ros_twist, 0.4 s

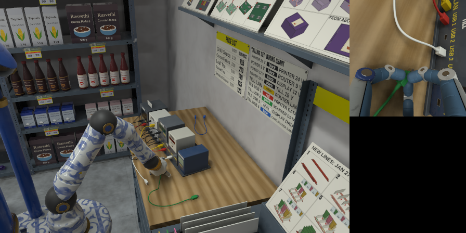R 552 188 863, 43 52 -73, 90 -27 34, 8, tips 0 -13 133, 7 4 129, -12 8 133. Base. Camera 119 -898 1790, 38 80 -46, 90 -43 -2

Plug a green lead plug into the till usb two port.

twist: {linear: {x: 0.000, y: 0.000, z: 0.000}, angular: {x: 0.00, y: 0.00, z: 0.00}}
gripper: {position: 0.017}
thumb: {thumb_x: 0.000, thumb_y: -0.014, thumb_z: 0.001}
index: {index_x: 0.012, index_y: 0.008, index_z: 0.000}
middle: {middle_x: -0.012, middle_y: 0.010, middle_z: 0.001}
cmd_vel: {linear: {x: 0.000, y: 0.000}, angular: {z: 0.000}}
